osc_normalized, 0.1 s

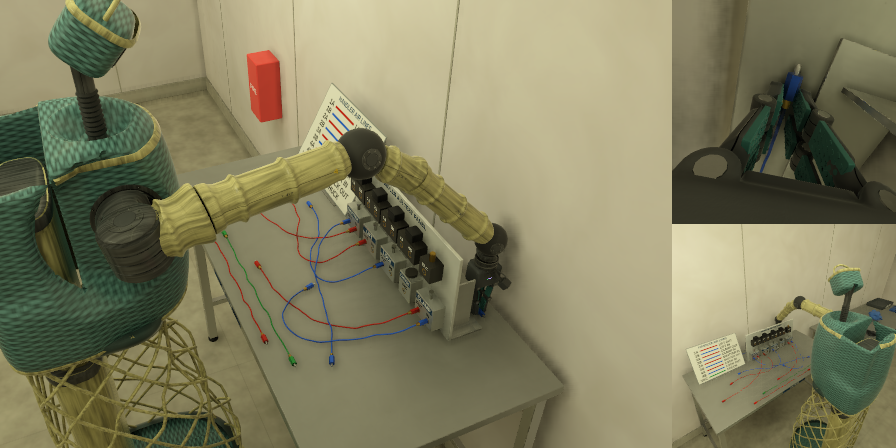R 933 -229 19, -5 -1 -100, -100 -3 5, 13. Base. Camera 35 -1336 1368, 31 73 -61, 92 -39 0

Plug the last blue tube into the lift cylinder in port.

[0.001, -0.001, 0.041, 0.000, 0.000, 0.000, 1.00, 0.000, 0.000, 0.000]
